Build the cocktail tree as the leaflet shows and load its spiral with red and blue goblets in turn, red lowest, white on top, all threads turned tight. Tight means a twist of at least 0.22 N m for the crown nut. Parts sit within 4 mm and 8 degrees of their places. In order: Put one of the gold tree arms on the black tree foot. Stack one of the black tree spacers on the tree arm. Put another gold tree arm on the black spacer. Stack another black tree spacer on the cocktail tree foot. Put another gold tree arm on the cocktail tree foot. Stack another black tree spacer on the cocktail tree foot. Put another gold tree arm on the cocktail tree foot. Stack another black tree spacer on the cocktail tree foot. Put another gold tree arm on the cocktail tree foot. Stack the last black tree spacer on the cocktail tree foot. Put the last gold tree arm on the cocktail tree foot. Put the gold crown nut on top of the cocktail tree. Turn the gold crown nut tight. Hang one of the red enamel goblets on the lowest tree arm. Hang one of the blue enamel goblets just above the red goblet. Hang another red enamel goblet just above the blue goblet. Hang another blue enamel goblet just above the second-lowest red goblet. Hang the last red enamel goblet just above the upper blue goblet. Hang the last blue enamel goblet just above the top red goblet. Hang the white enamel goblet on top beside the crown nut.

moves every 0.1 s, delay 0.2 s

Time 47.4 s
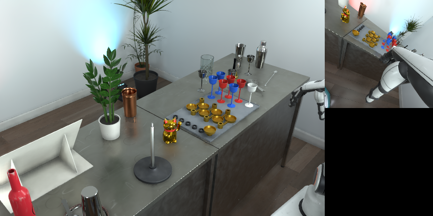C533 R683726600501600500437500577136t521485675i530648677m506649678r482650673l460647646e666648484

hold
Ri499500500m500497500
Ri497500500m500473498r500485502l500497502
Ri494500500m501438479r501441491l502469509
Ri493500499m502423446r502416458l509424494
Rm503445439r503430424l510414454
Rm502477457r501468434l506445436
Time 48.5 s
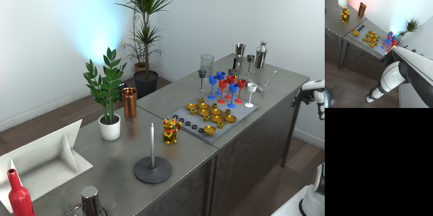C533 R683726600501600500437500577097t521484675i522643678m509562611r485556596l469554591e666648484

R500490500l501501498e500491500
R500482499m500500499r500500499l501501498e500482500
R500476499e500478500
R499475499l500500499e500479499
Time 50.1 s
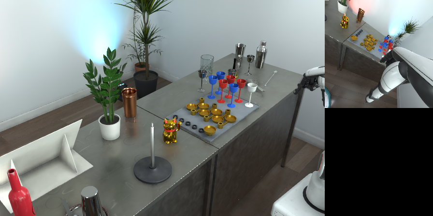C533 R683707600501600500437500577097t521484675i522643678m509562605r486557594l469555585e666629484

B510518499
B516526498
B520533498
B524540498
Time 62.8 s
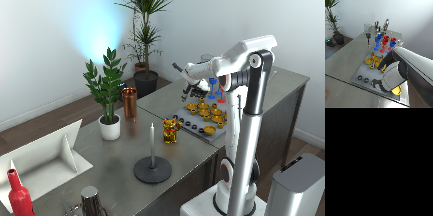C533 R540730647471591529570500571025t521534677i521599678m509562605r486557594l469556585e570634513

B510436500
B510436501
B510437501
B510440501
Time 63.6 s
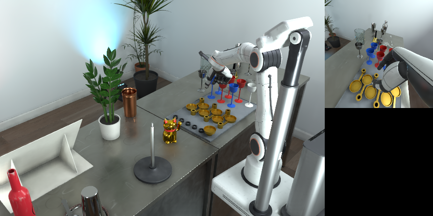C533 R575731685470591528569501572025t521534677i521599678m509562605r486557594l469556585e605634551

B502484500
hold
hold
hold
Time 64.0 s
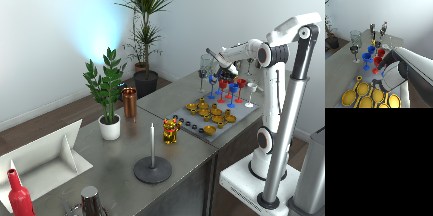C533 R583731693470591528569501572025t521534677i521599678m509562605r486557594l469556585e611634557

hold
R500508500
R499518499
R500529499
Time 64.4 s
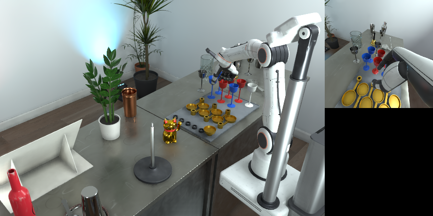C533 R583730692471591528570500572025t521534677i521599678m509562605r486557594l469556585e611634557

R501534500
R502540501
R503542501
R503539502
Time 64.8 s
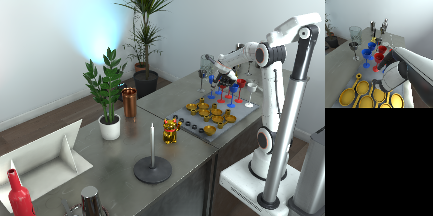C533 R582742693471591528569500572025t521534677i521599678m509562605r486557594l469556585e609636562

R504532504
R504524504
R503517503
R502508501
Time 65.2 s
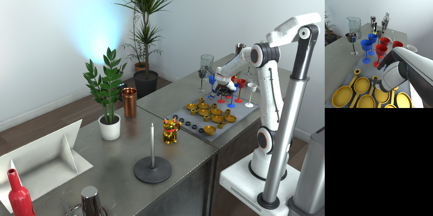C533 R583759695470591528569501572025t521534677i521599678m509562605r486557594l469556585e607641571

hold
R501498499
hold
R500500499
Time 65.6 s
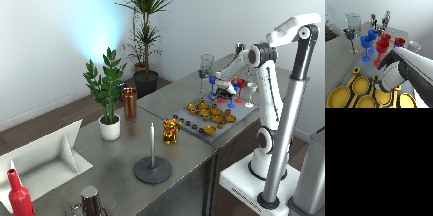C533 R584764696470591528569500572025t521534677i521599678m509562605r486557594l469556585e606643574

R500506499
R500513499
R500517499500501500500
R500515498t500503500i500497500
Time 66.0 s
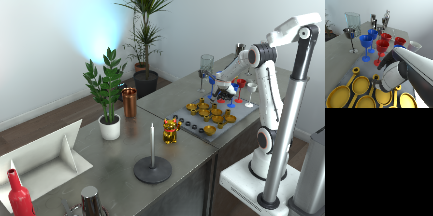C533 R584767696471591528569500572025t521534677i521599678m509562605r486557594l469556585e606644576

R501512498t500506500i500495500
R501509499i500495500
R501504499t500505500i500495500
Rt500504500i500495500
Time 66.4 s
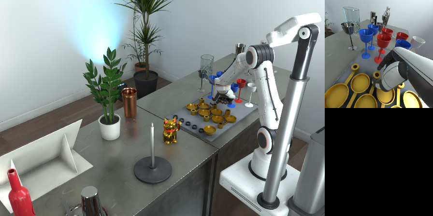C533 R584773696471591528570500571020t521538677i522596678m509561605r486557594l469556585e605646578

Rt500504500i500495500
Rt500504500i500494500
Rt500501500i500494500
Rt500505498i500494498r500500499l501500499
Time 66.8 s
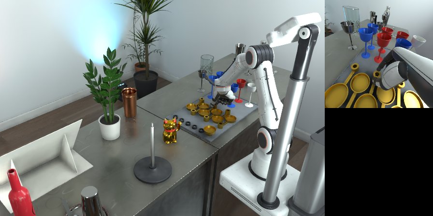C533 R584773696471591528570500571013t521542677i522591678m509562605r486557594l469556585e604646579

Rt501515496i502485495m500500496r500500496l501500496
Rt502526492i504477491
R500498499t503528491i505475491m500500495r500500496l501501496
R500490499t503528491i505475491m500500495r500500496l501501496
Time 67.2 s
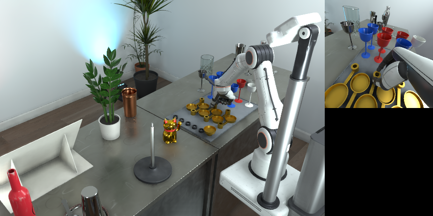C533 R584773696471591528570500571011t521543676i522588678m509562603r486557592l470556583e604646579

R500479499r500500496
R500469498m500500496r500501496l500501497
R498462496m500500496r500501496l500501497
R494454492
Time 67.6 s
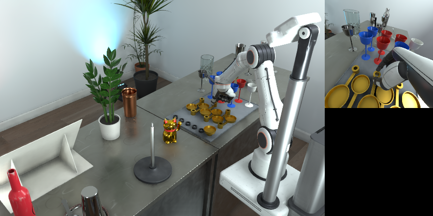C533 R584766695471591529570500571010t520544676i524587678m509562597r486557586l470557578e606643575

R491449486500500500500t505527491m500500496r500501496l500501497
R487447479i502475491m500500496l500501497
R483449473
R479452468499500500500t506527491m500501497r499502498l500501498
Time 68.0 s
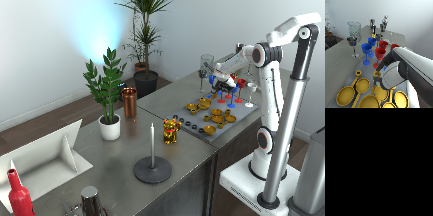C533 R581747691471591530571499571010t520544676i524588678m509562593r486558582l469558575e607638565

R476455463
R474460459499500500500
R473463457
R472467455
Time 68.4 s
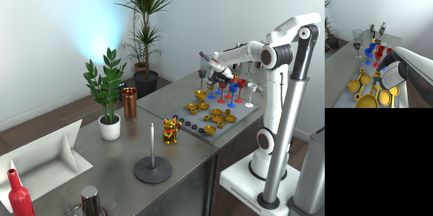C533 R572727677472591530571499570010t521544676i523587678m509563589r486560580l469560572e611632548

R471470454498500500500
R471473453
R470475451
R470478451
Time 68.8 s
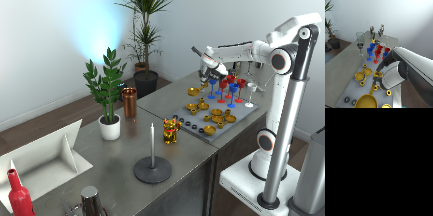C533 R558712655472591531572498569010t522543676i523587678m509563589r486560580l469560572e618629531

R470479451498500500500
R470481450
R469482449
R469484449
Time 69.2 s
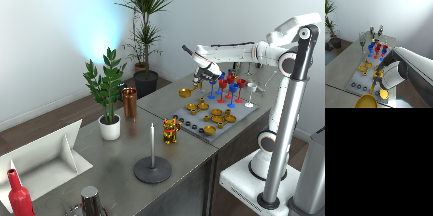C533 R547704636473591531573498569010t522543676i523587678m509563589r486560580l469560572e622629527

R470485450
R470487449498500500500
R469488449
R468490448
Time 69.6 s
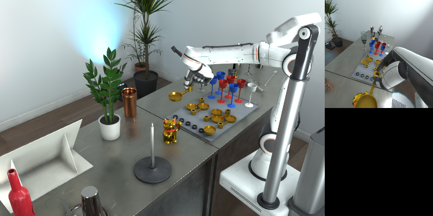C533 R533697613473591531573499569010t522543676i523587678m509563589r486560580l469560572e624629527

R469491448
R469492448
R469494448
R469497448
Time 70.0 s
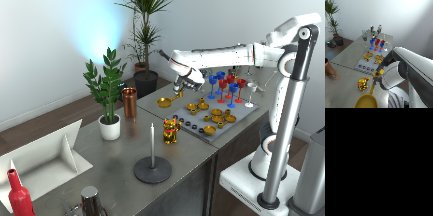C533 R520693590473591531573499568010t522543676i523587678m509563589r486560580l469560572e619629529

R470499448
R471502449500499501500
R473506452
R478512460
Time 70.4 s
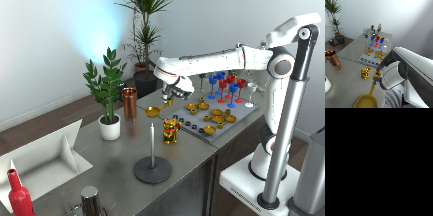C533 R505692565473591531573499568010t522543676i523587678m509563589r486560580l469560572e604631527

R483515469
R489517480
R494516490
R499511496
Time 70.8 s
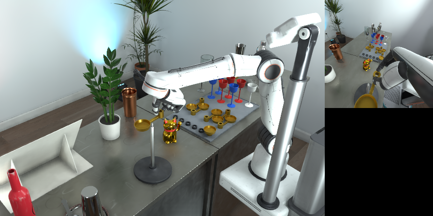C533 R497698550473591531573499568010t522543676i523587678m509563589r486560580l469560572e594633524

hold
R501499500499500500500
hold
hold
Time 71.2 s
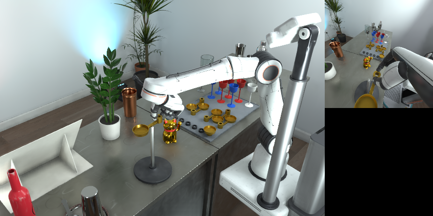C533 R496701549472591530573499569010t522543676i523587678m509563589r486560580l469560572e594633523

R501499501
hold
R502499501
R502499502
hold
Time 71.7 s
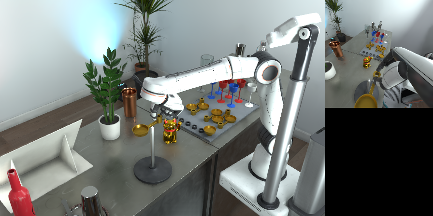C533 R496701549473591530573499569010t522543676i523587678m509563589r486560580l469560572e593633523

hold
hold
R495499502498500502500
R489500505497501503500
R485503507497501502500
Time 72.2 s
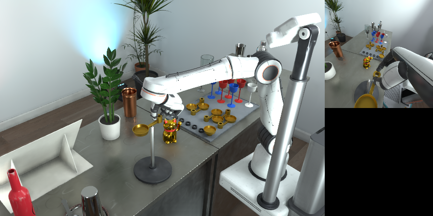C533 R496701550473591530573499569010t522543676i523587678m509563589r486560580l469560572e593633524

R486506506497501502500
R491509504498500502500
R498512502
R501512500
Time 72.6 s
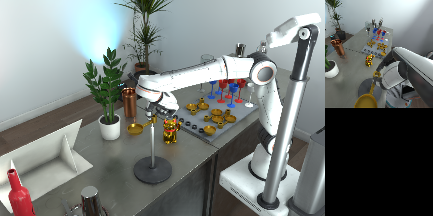C533 R490703552471592527574504567010t522543676i523587678m509563589r486560580l469560572e589635524

R502509500
R502504500
hold
hold
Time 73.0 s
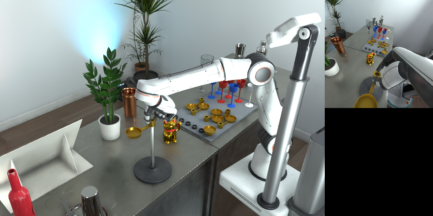C533 R489708552470592526573505568010t522543676i523587678m509563589r486560580l469560572e588635524

hold
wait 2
R502500500500499500500
R502501500500498500500
R502502500
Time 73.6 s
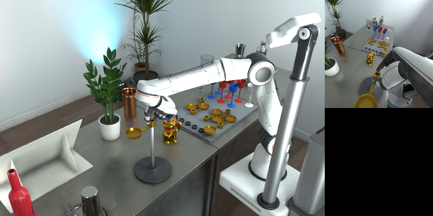C533 R489709552470592526573505568010t522543676i523587678m509563589r486560580l469560572e588635524

R502503500
R502504500
R501505501
R501504501
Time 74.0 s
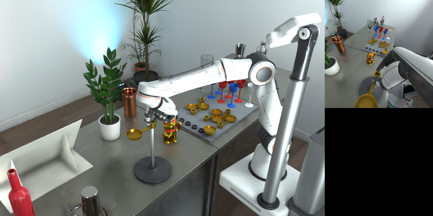C533 R489710552469592525572505569010t522543676i523587678m509563589r486560580l469560572e589635524

R502502500
hold
hold
hold
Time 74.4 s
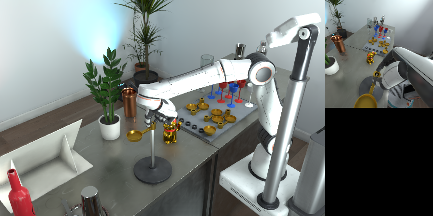C533 R489712552469592525572505569010t522543676i523587678m509563589r486560580l469560572e588635524

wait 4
R502506500
R502513500
R502520500500500501500
R502524500
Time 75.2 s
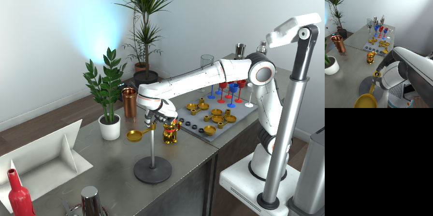C533 R489714552469592525572505569010t522543676i523587678m509563589r486560580l469560572e588635524

R502529500
R502532500
R502537500
R503540500
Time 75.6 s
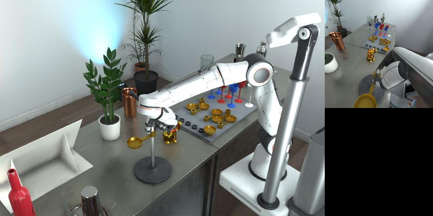C533 R489724552469591526572505569010t523543676i523587678m509563589r486560580l469560572e586636524

R503541500
R503542500
R503540500
R503536500
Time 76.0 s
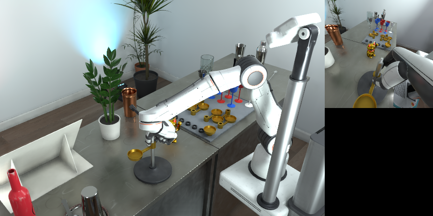C533 R489741552469591526572505569011t523543676i523587678m509563589r486560580l469560572e580639523

R503532500
R503527500
R503522500
R503519500
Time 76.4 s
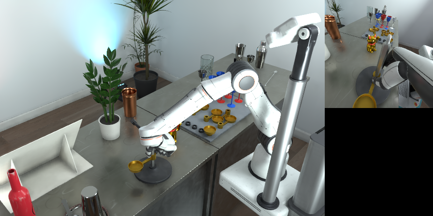C533 R489758552469591526572505569011t523543676i523587678m509563589r486560580l469560572e573643521

R503514500500500500500
R503510500t502522494i502482494m500501500r500501499
R503505500t501507498i501494498r500501500
Rt500499500i500501500m500499500r500499500
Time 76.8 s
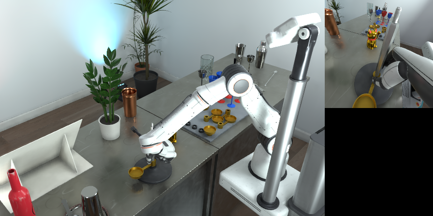C533 R489767552468591526572505570011t523543676i523587678m509563589r486560580l469560572e569646521

Rt500499500m500499500r500499500
Rt500499500i500502500
Rt500499499i500503500
Rt499496499i500506500m500500503r500500502l500499502
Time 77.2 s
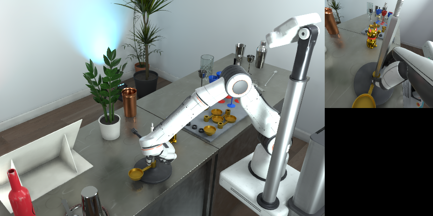C533 R489768552468591526572505569014t524540677i523588678m509563589r486559580l469560572e568646521

Rt498493499i499509500m500499506r500499505
Rm500499508l501497507
Rt499497500m500500509r500498509l501498504
Rt499500500m499500509l501498507
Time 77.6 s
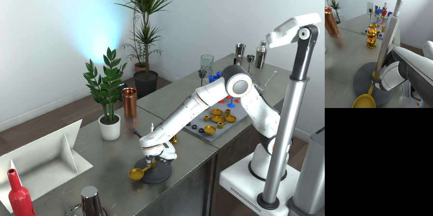C533 R489768552469591526572505569021t523536676i522594678m509562592r486559582l468559574e568646521

Rm500500503r500499506l501499506
Rm500500503r500500503l501499506
Rm500500503r500500503l500500503
Rl500500501
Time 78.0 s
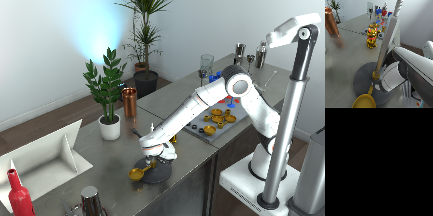C533 R489768552468591526572505569026t521533676i522599678m509561601r486557591l470556583e568646521

R502498499i499500500
R505491494m500501501
R509482490
R518474489499500499500
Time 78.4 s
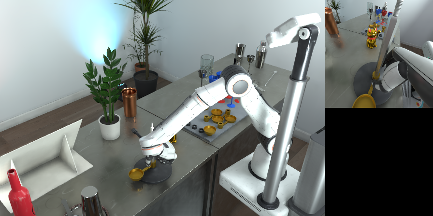C533 R489768551469591526572505569026t521533676i521599678m509561605r486557594l469556584e569645520

R528472491
R539472498499500498500
R547474507499499497500
R551478517498500497500
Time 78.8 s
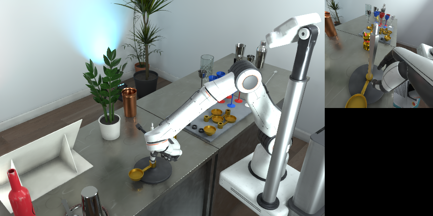C533 R496758547469592525572505570026t521533676i521599678m509562605r486557594l469556584e578640521

R552482523498500497500
R551485529499500496500
R549488534499501496500
R547491538499501496500
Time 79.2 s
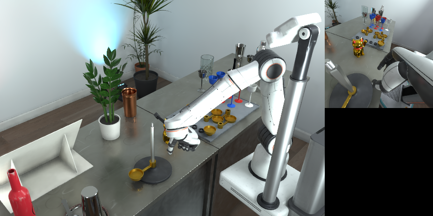C533 R518749553471593522570505571026t521533676i521599678m509562605r486557594l469556584e600631526

R544494542499500496500
R540496545499500496500
R536497548499501496500
R533499551500501496500
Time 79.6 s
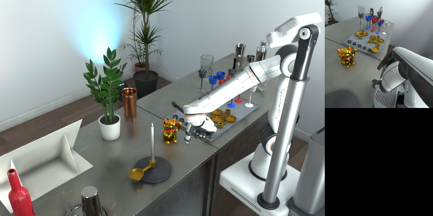C533 R540745571476595518570504572026t521533676i521599678m509562605r486557594l469556584e625629528

R529502553500500496500
R524505555500500496500
R519507556501501497500
R513511557501501497500
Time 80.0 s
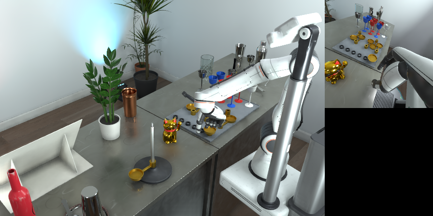C533 R552745590480597515569504572026t521533676i521599678m509562605r486557594l469556584e629630526

R508516556501501497500
R502521553
R499526546
R497529534502500499500
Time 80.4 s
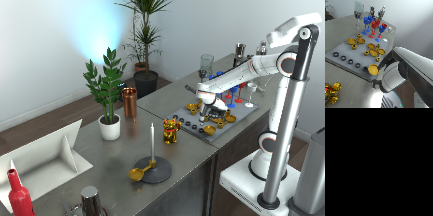C533 R558750615483598512569503572026t521533676i521599678m509562605r486557594l469556584e618629530

R497530523
R498526512
R500521505
R501511501
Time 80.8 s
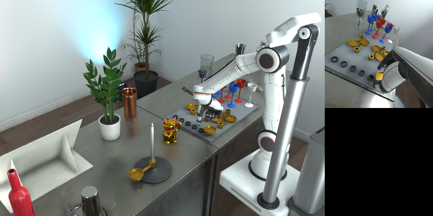C533 R557762630485598512569502572026t521533676i521599678m509562605r486557594l469556584e604632543

hold
hold
R499507501502501499500
R498515501503501498500
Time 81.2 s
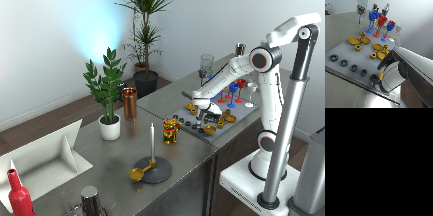C533 R556768632485598514569501572026t521533676i521599678m509562605r486557594l469556584e600633546

R498518500
R499515500t500501500i500498500
R501512500t500504500i500496500
R501509500
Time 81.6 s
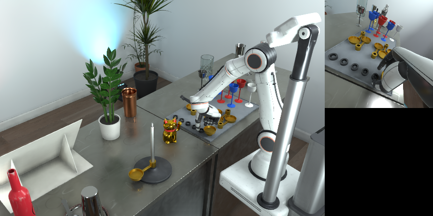C533 R556773632487598516570497572026t521533676i521599678m509562605r486557594l469556584e596635550

R501504499t500503501i500495500
R501501499t500503501i500495500
Ri500495500
Rt500504500i500495500
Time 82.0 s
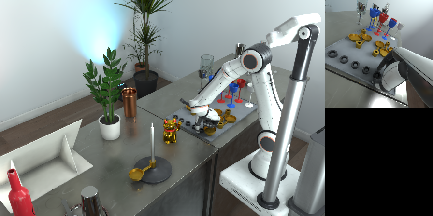C533 R555777632487598516570497572021t521537676i521596678m509562605r486557594l469556584e593636552

Rt500506500i500495500
Ri501495500
Rt500501500i500499500
Rt500509498i501492498m500500499r500500499l501500499
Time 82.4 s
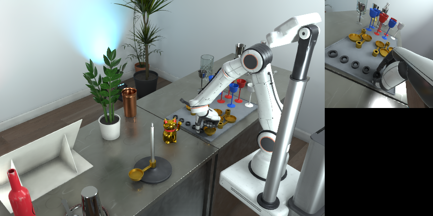C533 R555777632486598516570498572015t522539677i522590678m509562605r486557594l469556584e593636552

Rt501517495i502484495m500499495r500500496l501501496
Rt501523493i503479493
R502499500m500500495r500500496l501501496
R501491500t501522494i503479493m500500495r500500496l501501497
R500481500t502518495i503481494r500500496l501501497
